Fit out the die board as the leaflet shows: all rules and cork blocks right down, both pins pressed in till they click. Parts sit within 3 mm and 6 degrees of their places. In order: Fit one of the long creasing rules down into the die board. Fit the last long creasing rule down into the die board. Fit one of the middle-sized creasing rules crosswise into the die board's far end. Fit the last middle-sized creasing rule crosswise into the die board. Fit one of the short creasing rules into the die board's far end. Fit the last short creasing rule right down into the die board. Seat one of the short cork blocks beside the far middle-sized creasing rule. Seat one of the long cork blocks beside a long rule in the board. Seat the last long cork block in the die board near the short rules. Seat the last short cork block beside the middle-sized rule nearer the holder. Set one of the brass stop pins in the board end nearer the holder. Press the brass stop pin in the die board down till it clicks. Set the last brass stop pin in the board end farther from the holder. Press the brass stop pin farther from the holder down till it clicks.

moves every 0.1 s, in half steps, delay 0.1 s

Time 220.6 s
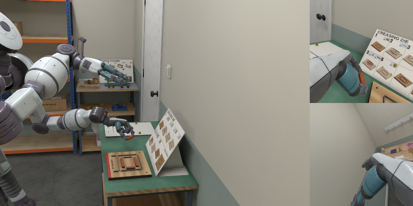C517 R466573581585543532537497407119t521486652i530630654m506630655e375599492 L467705713556567452434501424028t521476653i522410655m509445579e314702754

L505504436497540500500e529456556
L505504436497540500500
L504506435500540500500
L507506435500540500500
L506510438498538501500
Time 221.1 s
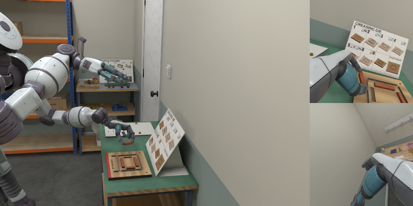C517 R466573581585543532537497407119t521486652i530630654m506630655e375599492 L467706693534567434411501455028t521476653i522410655m509445579e324690768

L507514442498536501500
L506520451500528500500
L506526468500518500500
L503530483498510501500
L504524495
